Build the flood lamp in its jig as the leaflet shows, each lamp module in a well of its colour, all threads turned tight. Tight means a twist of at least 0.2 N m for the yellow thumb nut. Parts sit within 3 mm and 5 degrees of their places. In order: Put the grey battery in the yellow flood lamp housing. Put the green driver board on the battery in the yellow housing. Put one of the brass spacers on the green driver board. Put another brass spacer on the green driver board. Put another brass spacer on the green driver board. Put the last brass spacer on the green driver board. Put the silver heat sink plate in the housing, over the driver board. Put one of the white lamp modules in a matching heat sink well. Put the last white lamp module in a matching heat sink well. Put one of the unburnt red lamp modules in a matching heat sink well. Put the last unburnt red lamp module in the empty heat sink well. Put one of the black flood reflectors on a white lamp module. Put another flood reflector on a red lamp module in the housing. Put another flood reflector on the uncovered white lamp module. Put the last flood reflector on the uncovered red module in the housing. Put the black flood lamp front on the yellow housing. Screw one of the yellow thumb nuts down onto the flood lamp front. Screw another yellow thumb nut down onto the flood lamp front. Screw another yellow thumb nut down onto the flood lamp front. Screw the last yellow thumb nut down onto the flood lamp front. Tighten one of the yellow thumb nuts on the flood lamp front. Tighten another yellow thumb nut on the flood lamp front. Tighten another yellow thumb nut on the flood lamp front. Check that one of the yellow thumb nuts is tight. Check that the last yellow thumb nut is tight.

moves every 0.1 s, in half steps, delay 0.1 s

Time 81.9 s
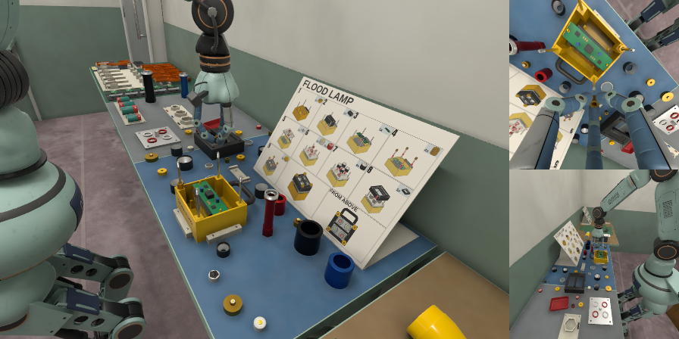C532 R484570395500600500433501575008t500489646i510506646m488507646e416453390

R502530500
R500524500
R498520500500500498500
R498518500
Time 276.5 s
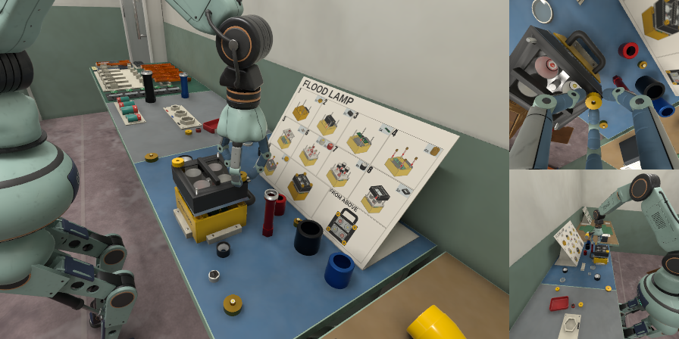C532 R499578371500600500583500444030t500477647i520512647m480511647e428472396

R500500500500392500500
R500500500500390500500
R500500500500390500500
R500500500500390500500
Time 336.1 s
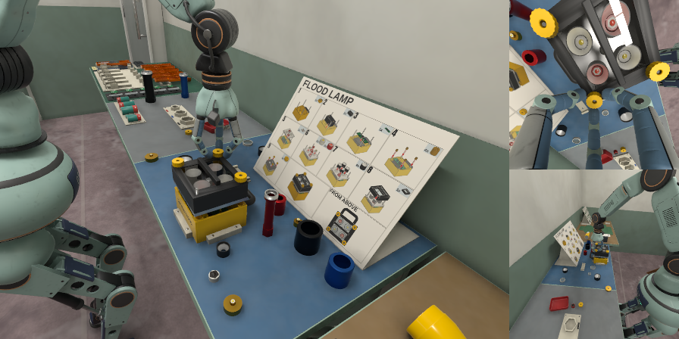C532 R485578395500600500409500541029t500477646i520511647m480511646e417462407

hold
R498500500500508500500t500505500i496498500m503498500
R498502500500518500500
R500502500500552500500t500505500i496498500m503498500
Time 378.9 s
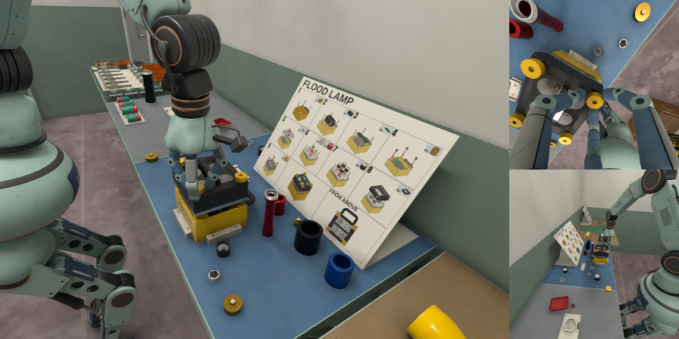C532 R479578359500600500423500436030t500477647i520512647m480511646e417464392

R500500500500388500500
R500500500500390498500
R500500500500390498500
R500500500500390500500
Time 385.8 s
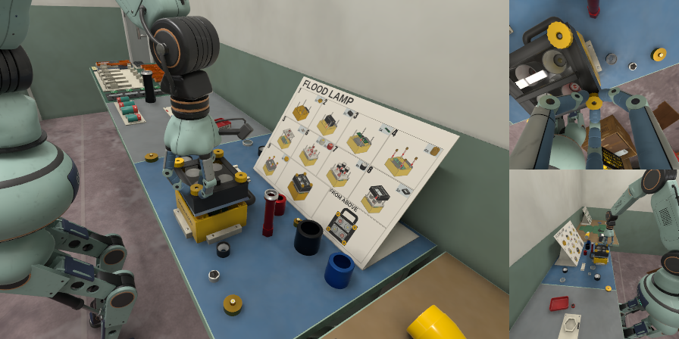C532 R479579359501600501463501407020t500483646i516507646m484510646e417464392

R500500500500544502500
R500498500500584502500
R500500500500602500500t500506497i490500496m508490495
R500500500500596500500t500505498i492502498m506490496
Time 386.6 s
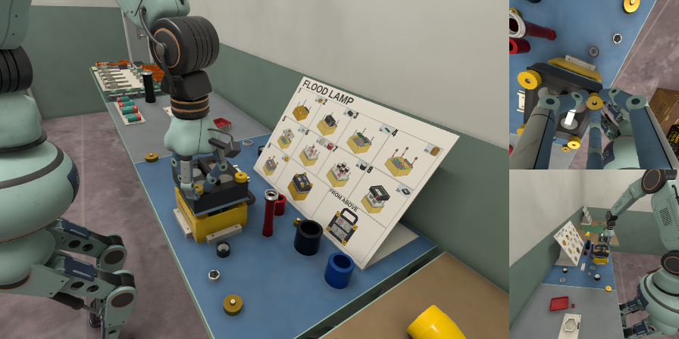C532 R479579359501600500408501461020t500483646i516507646m485511646e417464392

Ri487501495
Rm507487494
R500498500500500500500t500506497i492499497m506490496
R500498500500494500500t500502499i497500499m502497499
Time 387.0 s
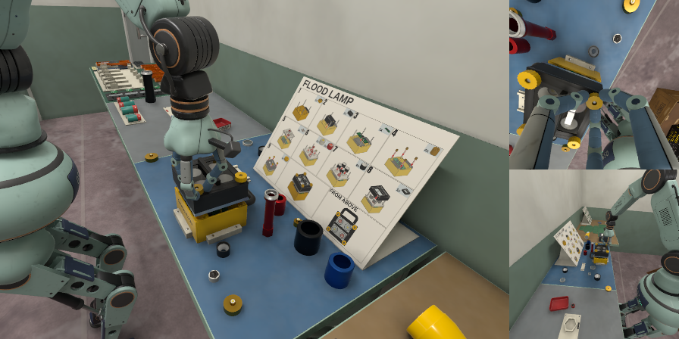C532 R479579359501600500408501461020t500483646i516507646m485511645e417464392

R500498500500488500500t500499500i501500500m499501500
R500500500500486500500t500497500i503502500m497502500
R500500500500480500500
R500500500500452500500
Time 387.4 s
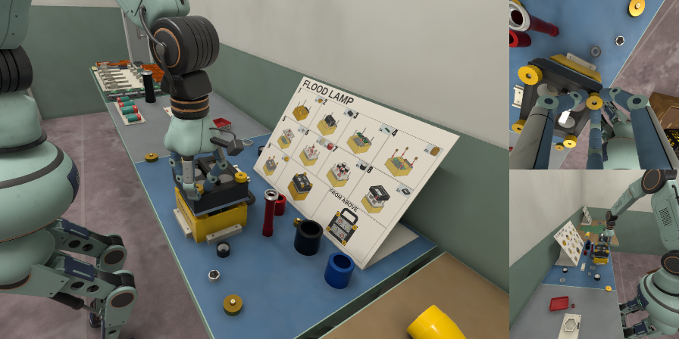C532 R479579359501600500412501452024t500480646i518508646m483512646e417464392

R500500500500422500500t500498500i501502500m499499500
R500500500500410500500m499499500
R500500500500408500500t500498501m498499501
R500500500500408498500i500501501
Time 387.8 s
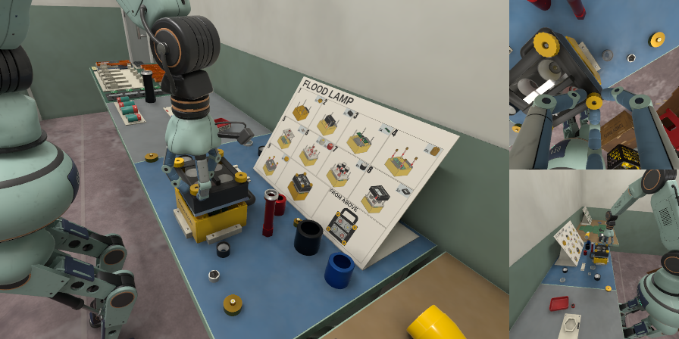C532 R479579359500600500453500412028t500478646i520510646m482512646e418464392

R500500500500408498500
R500500500500408500500i500501500
R500500500500414500500
R500500500500446500500
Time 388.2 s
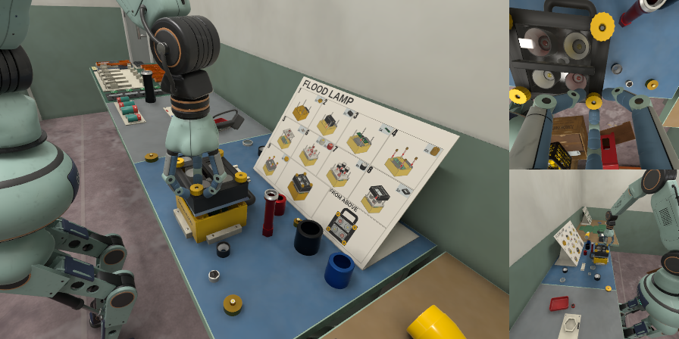C532 R479579359500600500520500402030t500477647i520511647m480512647e418464392

R500500500500482500500
hold
hold
R498500500
R498498498
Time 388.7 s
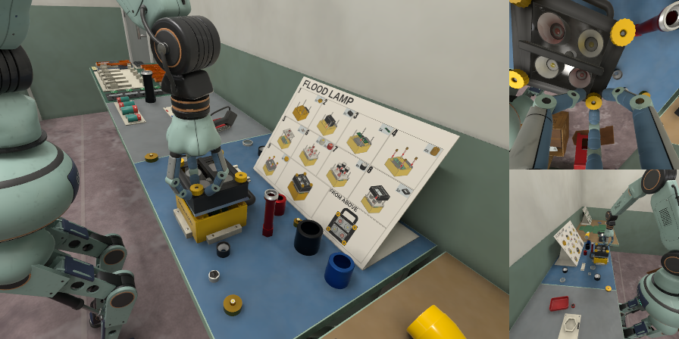C532 R479579359500600500535500406030t500477647i520511646m480512647e418464392

hold
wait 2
Rt500505500i496498500m504497500
hold
Rt500505500m505497500
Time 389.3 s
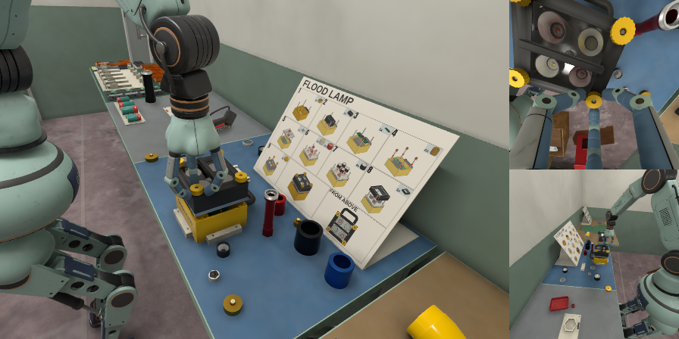C532 R478579359500600500535500406029t500478647i519511646m481511647e417464392

Rt500500499i496498500m505497500
Rt500502499i499499499m502499499
Rt500512494i486492492m514492492
Rt500523489i475485483m525486482
Rt500529483i468481475m532482474
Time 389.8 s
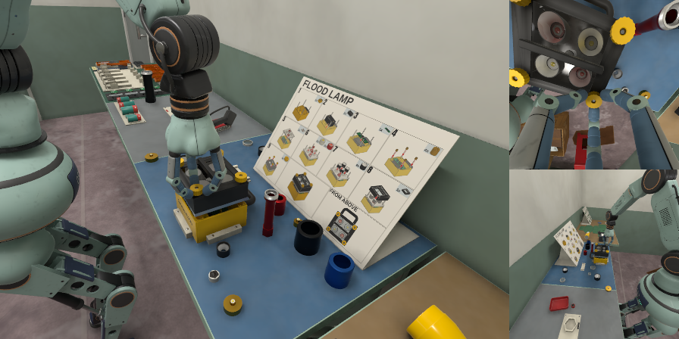C532 R478579359500600500535500406021t500481647i516509646m485509647e417464392

Rt500527484i469481476m531482475
Rm530482476
Rm528481477
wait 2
R500500500500504500500
R500500500500510500500
R500500502500530500500
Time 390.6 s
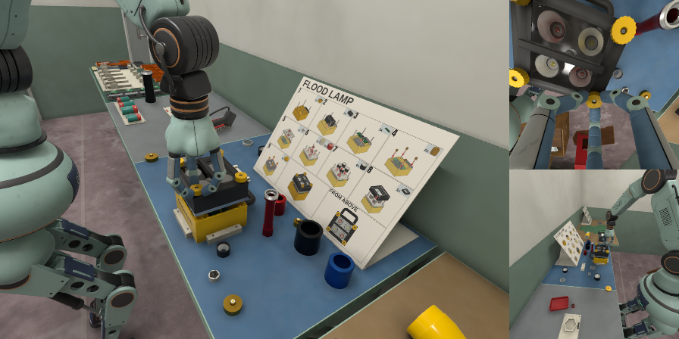C532 R478579359500600501534501406018t500483646i515510646m487509645e417464392

R500502502500546500500
R500502500500534500500
Rm528479477
R502502500500502500500
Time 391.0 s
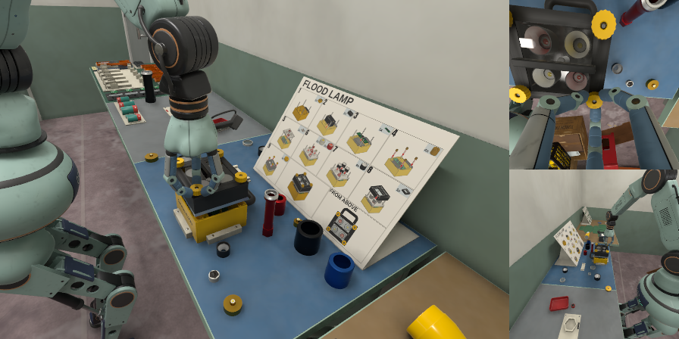C532 R478579359500600501511501401018t500483646i517507646m488510645e417464392

Ri467484476m526478478
hold
hold
R502502500500512500500
R502502500500524500500i467485476m526478478
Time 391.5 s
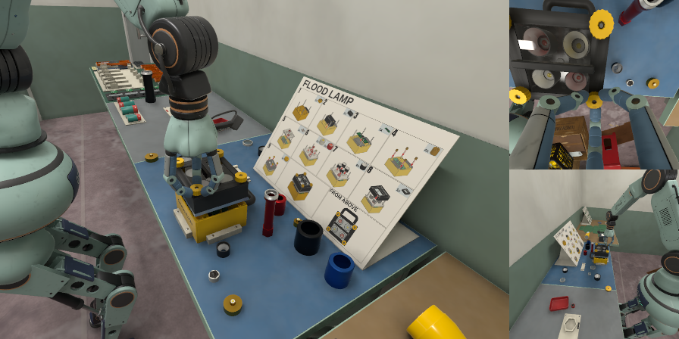C532 R478579359500600501509501400018t500483646i517507646m488510645e417464392

R502500500500528500500
R502500500500526502500i466487476m524476478
R502502500500516502500
Rt501526485i465489476m523475478
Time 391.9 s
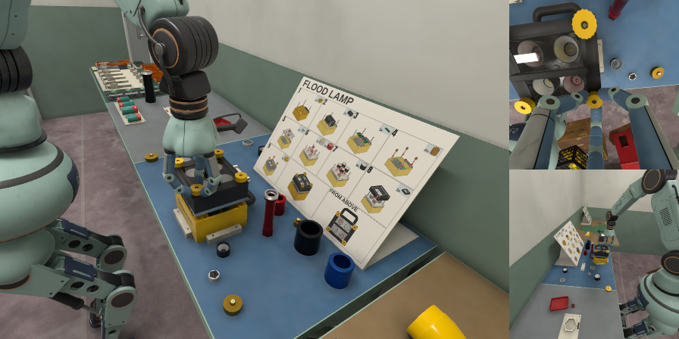C532 R478579359500600501490501400018t500483646i517505645m489511645e417464392

hold
Rt501526485i464490476m522474478
R502500500498502500500
hold
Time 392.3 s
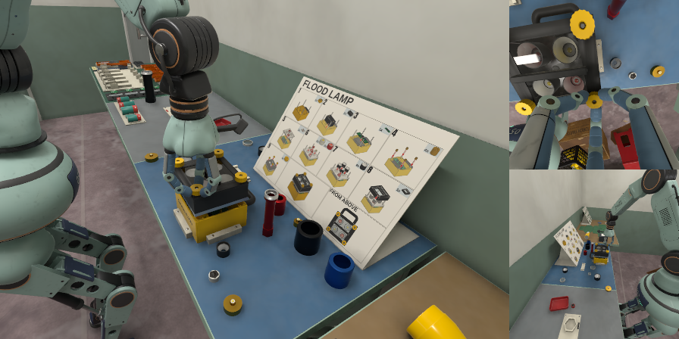C532 R478579359500600501490501401018t500483646i517506645m488510645e418464392

hold
R502502500500514500500
R502502500500526500500t501526485m523473478
R500500500500530500500
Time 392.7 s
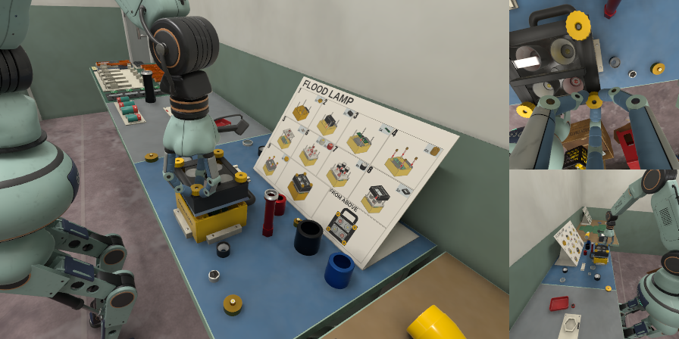C532 R478579359500600500483500401018t500483646i516506645m488510645e417464392

R502500500500530500500t501526485i464490476
R502502500500518500500t501526484i464490475m523473477
Rt501526485
Rt501526485i464490476m523472477
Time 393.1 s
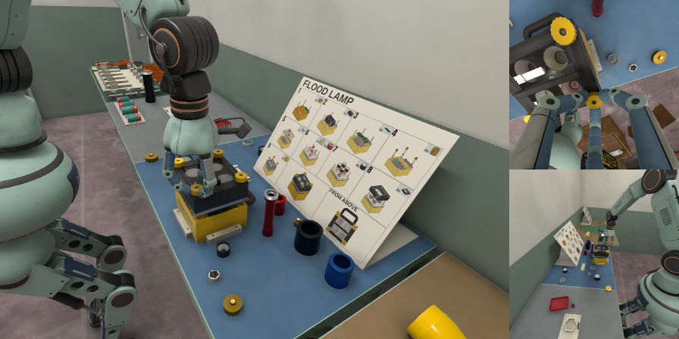C532 R478579359500600500468500405018t500483646i516507645m487509645e417464392

R500502500500502500500t501526485
Rt501526485i464491476
Rt501526485
R500500500500504500500t501526485
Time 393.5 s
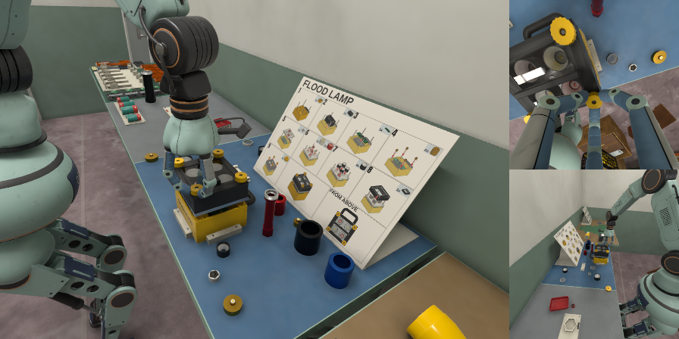C532 R478579359500600500468500405018t500483646i516507645m487508646e417464392

R500500500500516500500t502526485
R500502500500526500500t502526485
R500502500500520500500t502526485
Rt502526485
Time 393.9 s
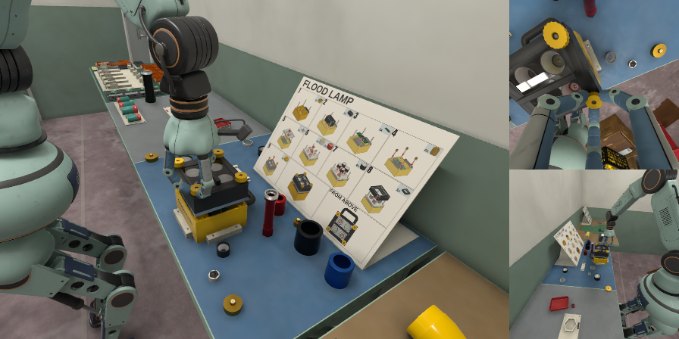C532 R478579359500600500457500410018t500483646i515508645m486508646e417464392

Rt502526485
Rt502526485
Rt502526485
Rt502526485
Rt501520489i473489482m522481482
R500500500t500507497i489497496m507492496
Rt500499500i501501500m499500500
R500498500t500497500i502502500m497501500
R502494500t500495500i503503500m495501500
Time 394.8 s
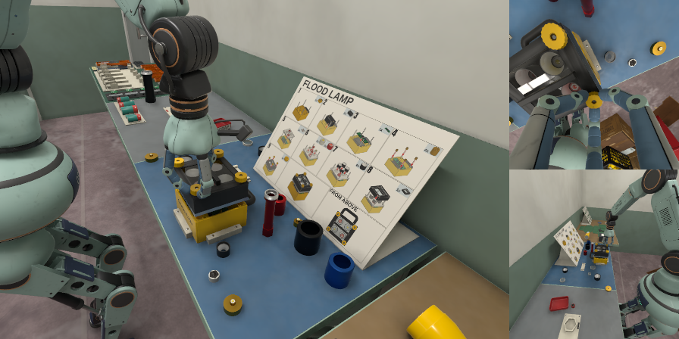C532 R478579359500600500456500410020t500482646i517507646m486509646e417464392

R502476500t500494500i504505500m493503500
R500460506500496500500m493503500
R502468528500476500500t500498500m496502500
R508484554500452500500
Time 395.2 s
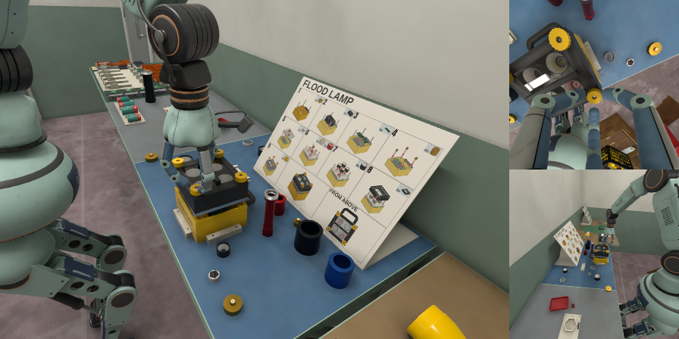C532 R479574359500600500457500410032t500476646i521511646m480512646e415462393

R514494579500434500500
R517500597500426500500
R518502605500422500500
R515502599502422500500
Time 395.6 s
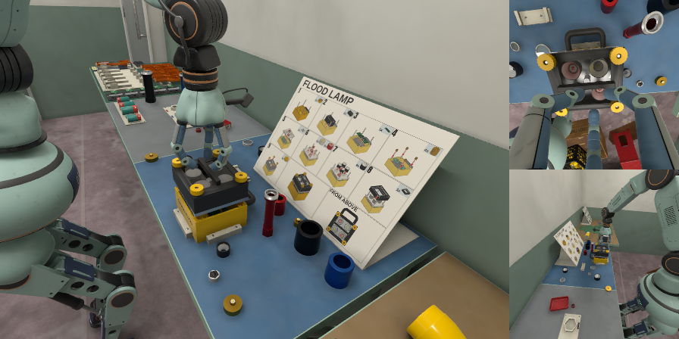C532 R481572376500600500501500400035t500475646i522512646m478512646e414460400

R512502581502426500500
R510500559502436500500
R506500532502462500500
R501500510
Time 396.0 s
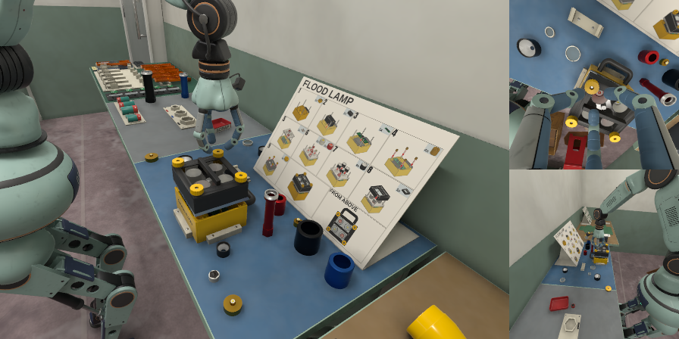C532 R484572394500600500554500416035t500475646i522512646m478512646e414460407

R500500500500498500500
hold
hold
R500512502
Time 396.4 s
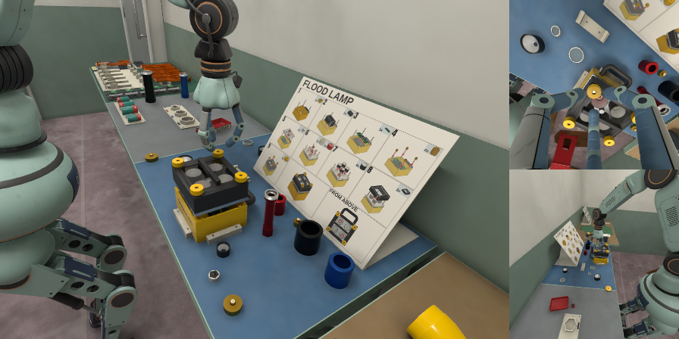C532 R485572395500600500559500419035t500475646i522512646m478512646e414460407

R500524502
R500530502
R500526500
R500514500
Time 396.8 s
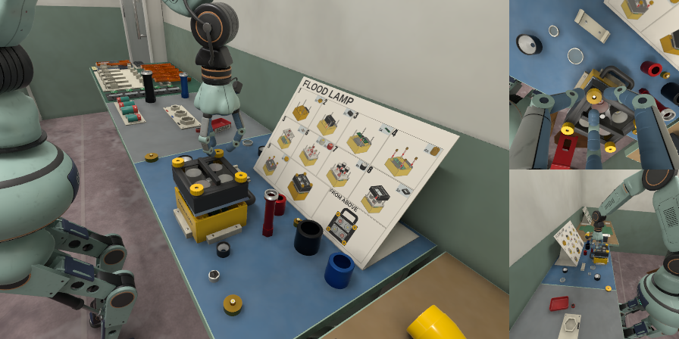C532 R485576395500600500559500419035t500475646i522512646m478512646e416462407

hold
hold
hold
Rt500511500i491495500m510495500
hold
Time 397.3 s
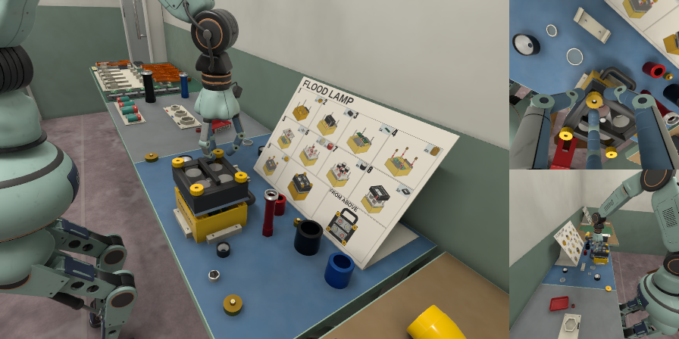C532 R485578395500600500559500419035t500475646i522512646m478512646e417462407

Rt500510500i490495500m510495500
Rt500504497i494497496m506497496
R500502498t500514491i482490488m518489488
Rt500523485i472484478m527484478
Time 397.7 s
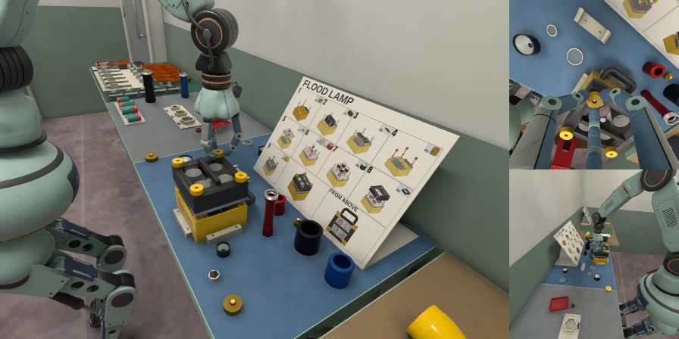C532 R485578395500600500559500419021t500482647i516509647m484509647e417462407

Rt500524485i472484478m528484478
Ri471484479m527484479
hold
Ri471484479m527483479
hold
R500498500500502498500
R500500500500506498500
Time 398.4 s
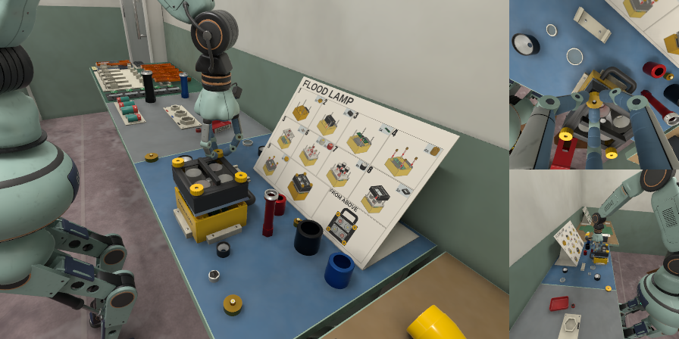C532 R485579395500600500559500419018t500483645i515508645m486508645e417462407

R500500498500520500500
R500502498500542502500
R500502498500542500500
R500502498500522500500
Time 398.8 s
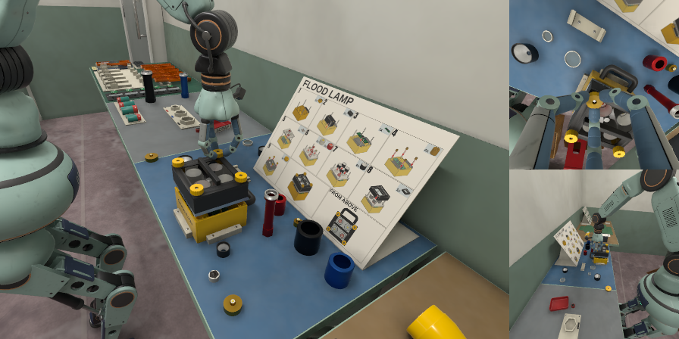C532 R485579395500600500544500410018t500483645i516508645m486509645e417462407

hold
hold
R500502498500518500500
R500502498500536500500
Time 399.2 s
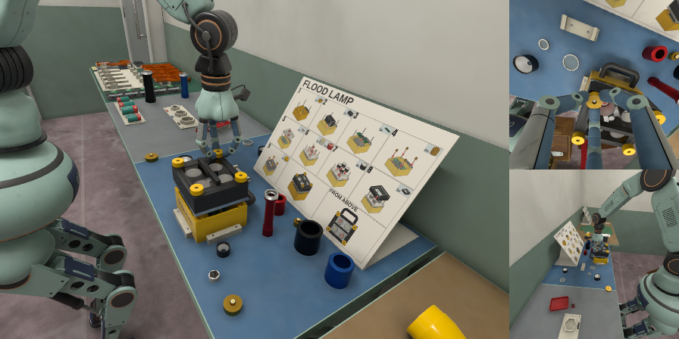C532 R485579395500600500535500406018t500483645i516508645m486509645e417462407

R500502498500544500500m526482480
R500502498500542500500
R500502498500526500500
hold
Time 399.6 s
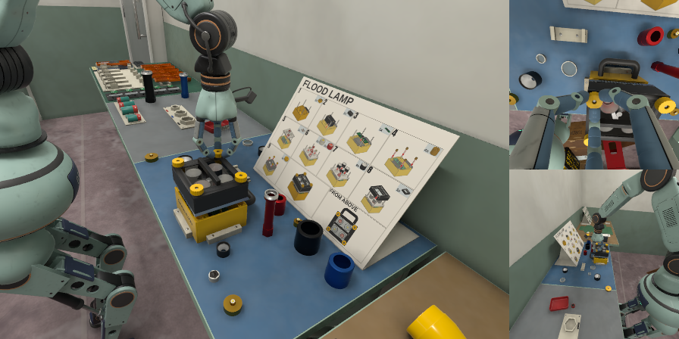C532 R485579395501600501507501400018t500483645i516507645m487509645e417462407

Ri470487479m525481480
hold
hold
R502502498500524502500
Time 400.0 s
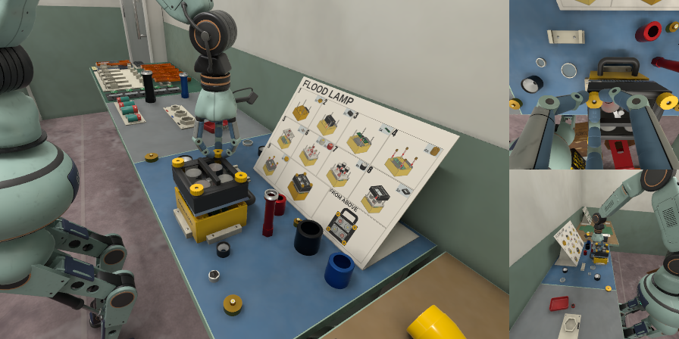C532 R485579395501600501504501400018t500483645i516507645m487509645e417462407

R502502498500546502500
R500502498500554500500
R500500498500550500500
R500500498500532500500m524481480
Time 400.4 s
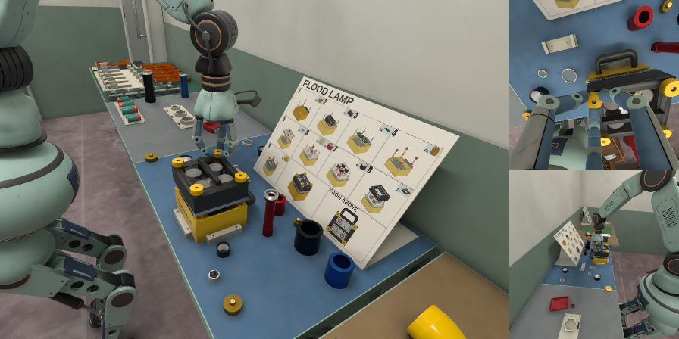C532 R485579395500600501477501403018t500483645i516507645m486509645e417462407

hold
hold
R502502498500514500500
R502502498500528500500i469488479m523480480
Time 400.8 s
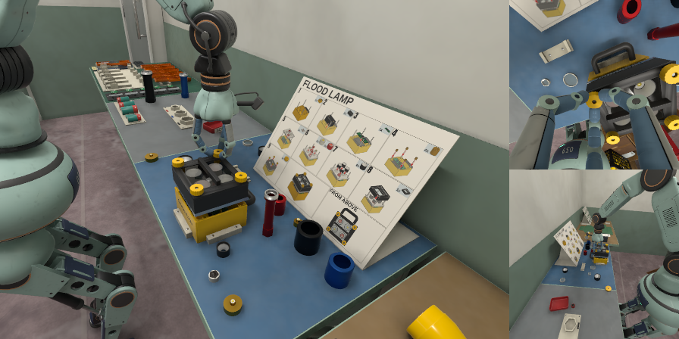C532 R485579395501600501464501407018t500483645i516507645m487509645e417462407

R500500498500532500500
R500500498500530502500
R502502498500518502500
hold
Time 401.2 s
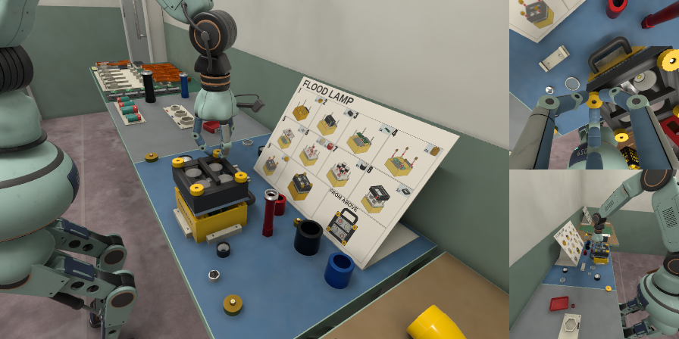C532 R485579395500600501446501416018t500483645i516507645m486509645e417462407

hold
R500502498498514500500t501524486m523479480
R500500498498528500500
R500500498500532500500
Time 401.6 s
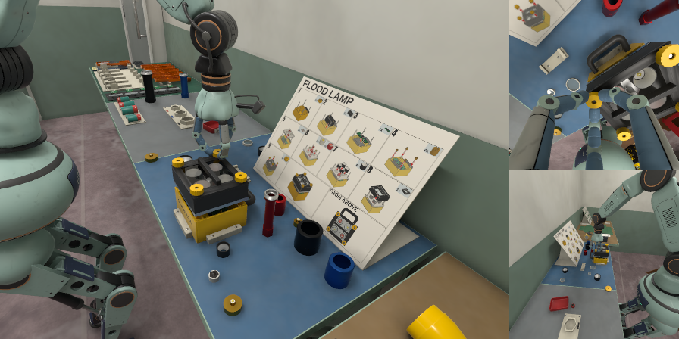C532 R485579395500600500441500419018t500483645i516507645m486509645e417462407

R500502498500530500500
R500502498500520500500t501524486i469489479m522478480
hold
hold
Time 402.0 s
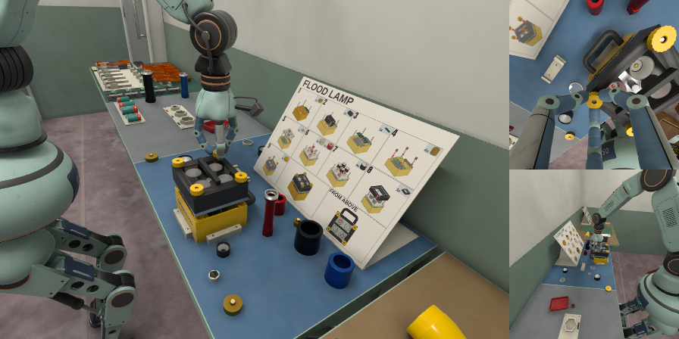C532 R485579396501600500427501432018t500483645i516506645m486509645e417462407

R502500498500516500500
R502500498500528500500
R500502498500520500500
Rt501524486i468490479m522477480
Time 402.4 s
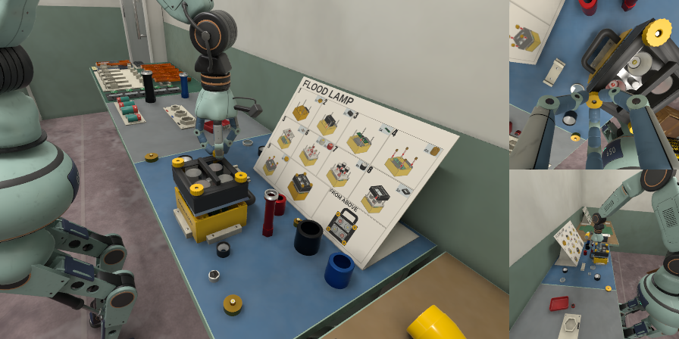C532 R485579396501600500421501439018t500483645i516507645m486509645e417462407

R500500498500504502500
hold
R500502498500502500500
hold
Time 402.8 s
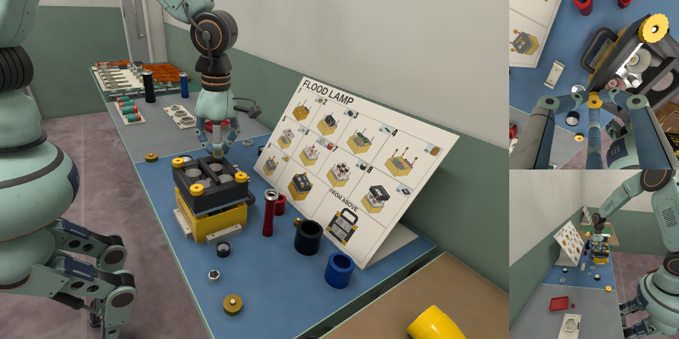C532 R485579396500600501419500442018t500483645i516507645m486509645e417462407

Rt501524485m521476480
Rt501519490i474492485m519484486
R500500498t500507497i491497496m506493496
Rt500499500i501500500m499500500
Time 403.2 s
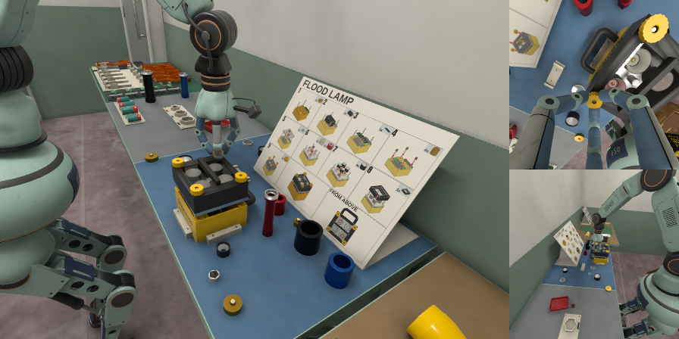C532 R485579396501600501419501442018t500483645i516507645m486509645e417462407

R500498498t500497500i503502500m497501500
R502494498t500496500i503502500m497501500
R502478498
R502464496500498500500i501501500
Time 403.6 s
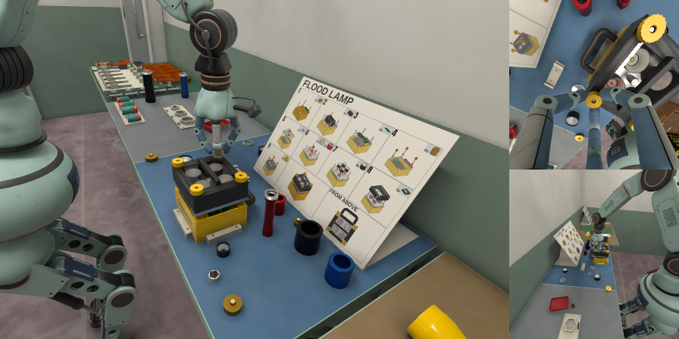C532 R485578395500600501418501442025t500479646i519508645m483510645e417462407

R507468483500478500500i501501500m498501500
R518480471500456500500t500498501i501502501m497501501
R527492460500438500500i501503501m497502501
R529500454500426500500i501503501m497501501
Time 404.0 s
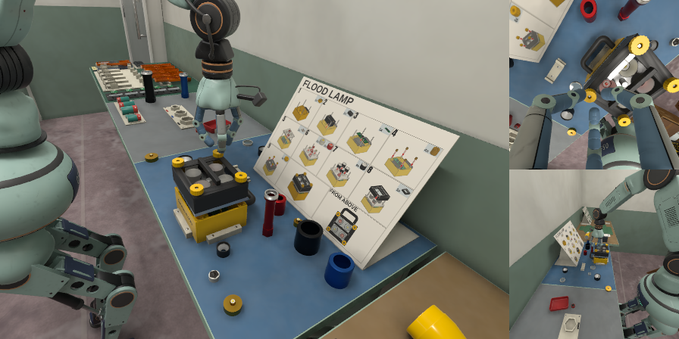C532 R487572392501600501429501429028t500478646i520509645m482511645e415461406

R529502452500418498500t500499500m498501501
R529502452500414498500t500499500
R529502452498414498500
R529502454498416498500
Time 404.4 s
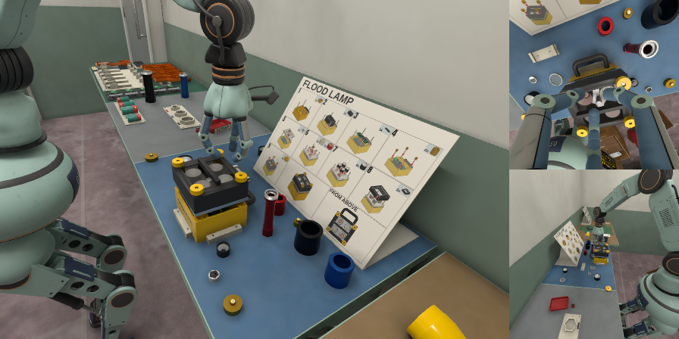C532 R493572381500600501481501402033t500476647i521512646m479512647e420465401

R525502456500422500500
R521502462500432500500
R512500477500458500500
hold
